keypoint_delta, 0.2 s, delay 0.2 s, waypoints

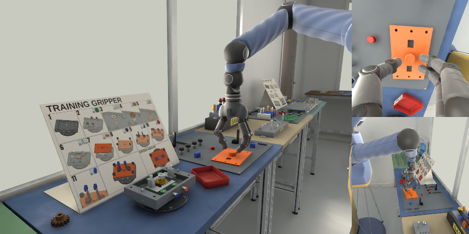R 223 293 920, 2 100 -2, 84 -3 -54, 41, tips 0 -33 177, 15 31 178, -15 31 178. Base. Camera 342, 0 19 98, 100 1 0

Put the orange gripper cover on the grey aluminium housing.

R499505502t500500500i500500500m500500500 B500500500
